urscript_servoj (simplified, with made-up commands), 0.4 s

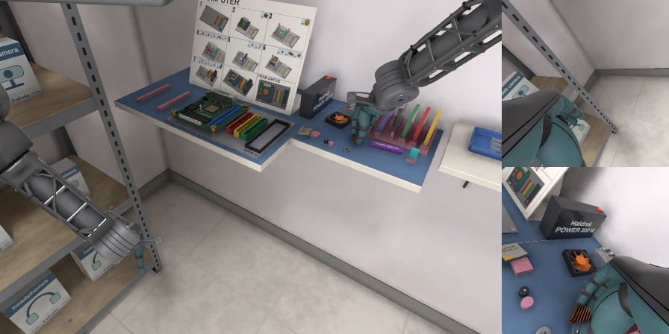R joints 18 84 -76 105 -16 -20 102, 348 -451 905, 0 0 -100, 100 4 0, 21, tips 15 29 124, 24 66 125, 7 64 125, -10 40 60. L joints -9 7 -83 44 -48 -63 145, 75 112 632, -1 0 -100, -88 -48 1, 96, tips 15 12 123, 21 -106 124, 4 -106 125, -13 -107 122. Torso joints 577. Camera -371 -267 1364, 76 11 -64, 15 -99 0
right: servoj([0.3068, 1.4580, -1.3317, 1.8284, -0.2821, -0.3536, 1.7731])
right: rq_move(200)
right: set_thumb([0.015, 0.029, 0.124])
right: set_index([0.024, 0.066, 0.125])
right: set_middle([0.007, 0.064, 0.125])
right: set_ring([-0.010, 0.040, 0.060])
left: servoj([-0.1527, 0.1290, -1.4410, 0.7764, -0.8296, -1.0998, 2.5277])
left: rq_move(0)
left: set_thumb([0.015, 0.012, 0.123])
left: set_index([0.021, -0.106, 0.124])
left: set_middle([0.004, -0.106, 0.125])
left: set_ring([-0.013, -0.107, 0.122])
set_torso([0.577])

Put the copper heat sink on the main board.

right: servoj([0.3204, 1.5045, -1.3282, 1.8807, -0.2271, -0.3571, 1.7328])
right: rq_move(239)
right: set_thumb([0.017, 0.050, 0.117])
right: set_index([0.022, 0.055, 0.122])
right: set_middle([0.006, 0.053, 0.120])
right: set_ring([-0.010, 0.042, 0.056])
